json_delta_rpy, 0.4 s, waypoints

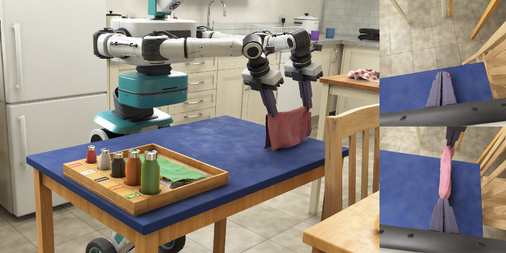R 608 39 130, 3 50 -87, 100 -5 0, 2. L 619 242 129, 2 37 -93, 100 -5 0, 2. Base. Camera 1473 -1239 480, -68 69 -26, 71 71 3

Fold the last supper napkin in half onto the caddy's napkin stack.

{"right": {"position": {"x": -1.7, "y": 0.4, "z": 13.8}, "rotation": {"roll": 0.0, "pitch": 0.1, "yaw": -0.5}, "grip": 0.00}, "left": {"position": {"x": 0.0, "y": 0.0, "z": 13.3}, "rotation": {"roll": 0.0, "pitch": 0.0, "yaw": -0.6}, "grip": 0.00}, "base": {"forward": -0.2, "left": 0.0, "turn_left": 0.0}}
